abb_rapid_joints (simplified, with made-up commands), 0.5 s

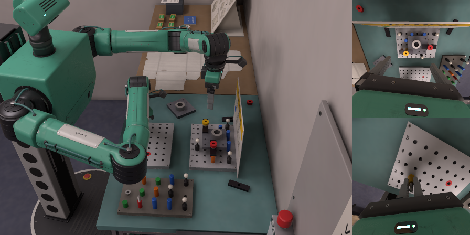R joints 84 12 -91 119 -96 91 -117, 376 47 908, 0 0 -100, 70 -71 0, 13. L joints 88 16 -63 78 82 -116 59, 651 68 1098, 0 0 -100, 0 -100 0, 110. Torso joints 592. Camera 790 -939 1886, -20 72 -66, 97 24 -3
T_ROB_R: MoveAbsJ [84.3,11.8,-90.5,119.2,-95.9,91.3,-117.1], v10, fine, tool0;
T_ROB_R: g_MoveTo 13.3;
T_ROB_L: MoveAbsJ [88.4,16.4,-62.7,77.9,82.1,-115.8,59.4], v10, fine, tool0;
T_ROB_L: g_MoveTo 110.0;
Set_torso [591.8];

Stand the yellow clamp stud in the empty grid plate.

T_ROB_R: MoveAbsJ [81.7,11.6,-88.4,119.1,-97.4,93.9,-50.9], v30, fine, tool0;
T_ROB_R: g_MoveTo 0.1;
